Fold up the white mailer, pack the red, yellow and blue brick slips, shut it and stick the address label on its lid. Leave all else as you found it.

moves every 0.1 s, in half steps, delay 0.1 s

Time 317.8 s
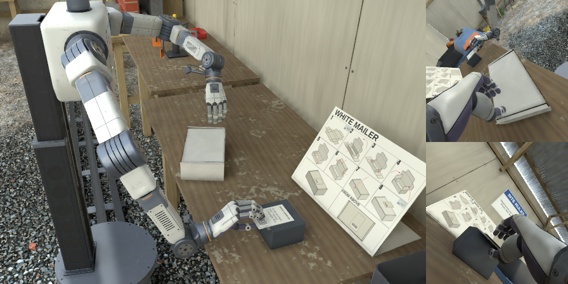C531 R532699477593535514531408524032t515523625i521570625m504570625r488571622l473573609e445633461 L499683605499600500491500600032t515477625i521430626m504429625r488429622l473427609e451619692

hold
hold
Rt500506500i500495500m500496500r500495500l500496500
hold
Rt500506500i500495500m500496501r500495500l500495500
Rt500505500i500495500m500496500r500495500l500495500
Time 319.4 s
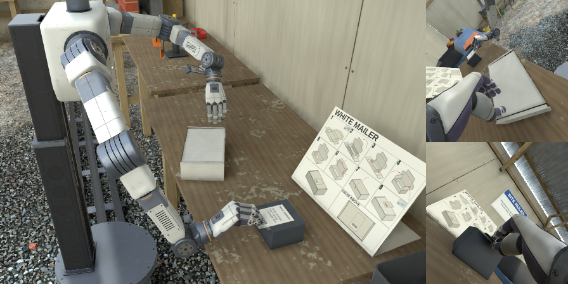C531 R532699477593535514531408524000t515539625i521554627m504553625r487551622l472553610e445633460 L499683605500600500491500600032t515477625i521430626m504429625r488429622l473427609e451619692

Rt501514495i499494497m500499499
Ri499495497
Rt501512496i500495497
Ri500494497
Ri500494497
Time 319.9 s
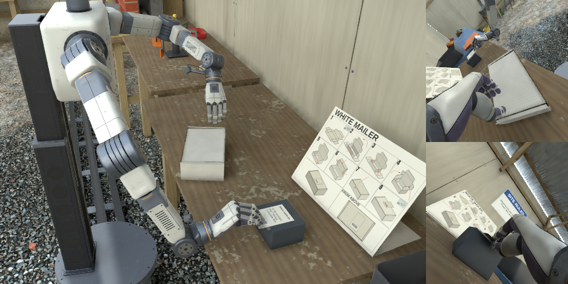C531 R532698477593535514531408524000t515540624i520553626m504553624r488549622l472551610e445633461 L499683605500600500491500600032t515477625i521430626m504429625r488429622l473427609e451619692

hold
hold
hold
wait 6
R500496500
R498486498
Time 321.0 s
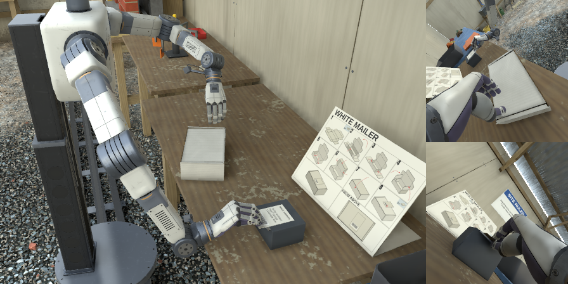C531 R532698477593535514531408524000t515540624i521553626m504553624r488549622l472551610e445633461 L499683605500600500491500600032t515477625i521430626m504429625r488429622l473427609e451619692

R496474498
R493466495
R490460497i500496497m500498500r500498499
R492456497
R492452497
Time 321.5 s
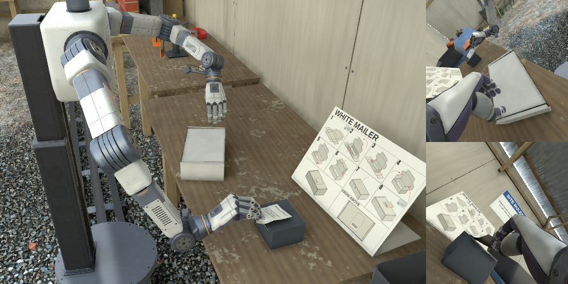C531 R531691476593535514531408524000t514542624i521552626m504554625r487549622l472551610e443627457 L499683605500600500491500600032t515477625i521430626m504429625r488429622l473427609e451619692

R492450497t502509497m501496498
R492450497
R492448497
R494458497
hold
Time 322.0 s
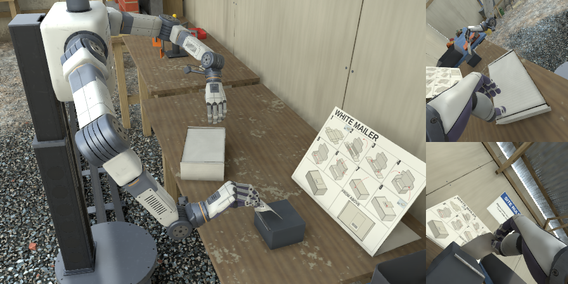C531 R529679476592535514531408524000t515542624i521553625m504554625r487548621l472551610e438617451 L499683605500600500491500600032t515477625i521430626m504429625r488429622l473427609e451619692

hold
R500500500
hold
R498500504
R489500523500502500500t502508498m500496498
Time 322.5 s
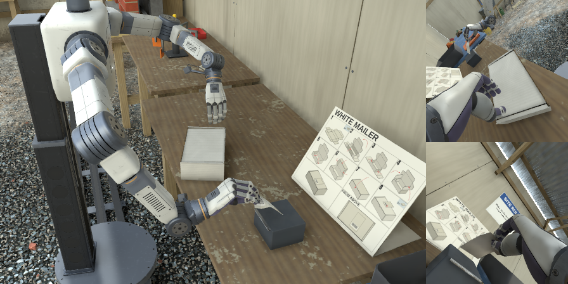C531 R529677476593535514531408524000t515542624i521553625m504554625r487548621l472551610e436615450 L499683605499600500491500600032t515477625i521430626m504429625r488429622l473427609e451619692

R480502550500506500500
R468502581500510500500
R459502604500510498500 L500500500
R452502615500512500500
R452502615500512500500e520532516
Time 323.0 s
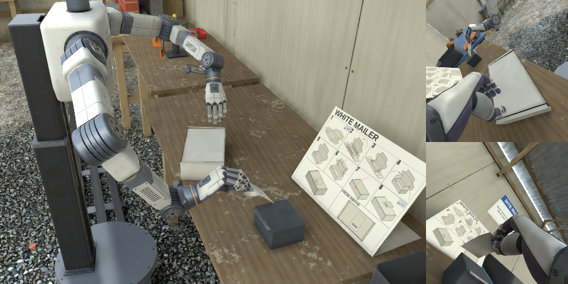C531 R522678493593535508532408522000t515542624i521553625m504554625r487548621l472551610e436616451 L499683605499600500491500600032t515477625i521430626m504429625r488429622l473427609e451619692

R454502615500512500500e527540523
R456502616500512500500t502508497m500495498
R454502615500512500500
R454500615500512500500 L500500502
R454498617500512500500e532576554
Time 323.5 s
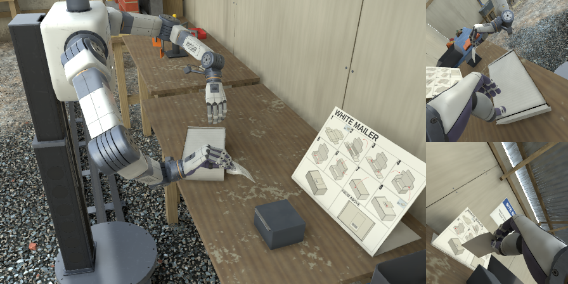C531 R511678521594535498535408518000t515542624i521553625m504553625r487548621l472551610e442627456 L499683605499600500491500600032t515477625i521430626m504429625r488429622l473427609e451619692

R454496615500512500500e533580564
R456496616500510500500e529582574
R454496615500510500500e512592582
R454498615500512498500e488604587 L500500498
R454500615500512498500e459612594
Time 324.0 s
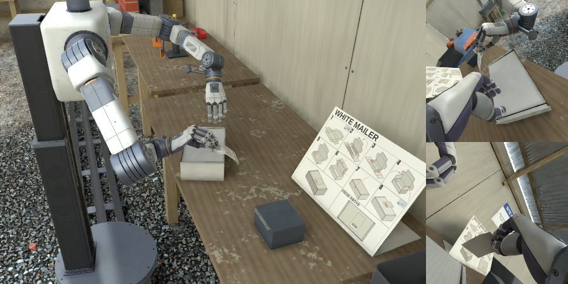C531 R500677549593535489537408514000t515542624i521553625m504553624r487548621l472551610e448647473 L499683605499600500491500600032t515477625i521430626m504429625r488429622l473427609e451619693

R452504615500512500500e440610602
R453506611500512500500e435598607
R461506594500510500500e438576597
R471506573500506500500e453550577
R485504541
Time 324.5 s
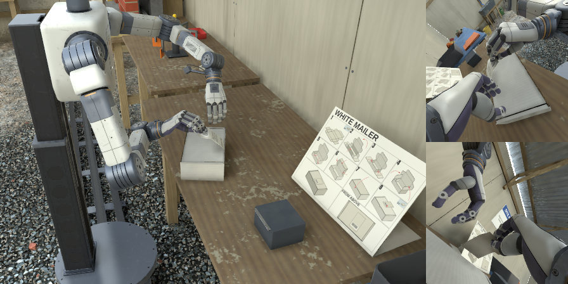C531 R489678575591535479538408511000t515542624i521553625m504553624r487548621l472551610e436672498 L499683605500600500491500600032t515477625i521430626m504429625r488429622l473427609e451619692

R494502515500500500500
hold
hold
hold
R500506500
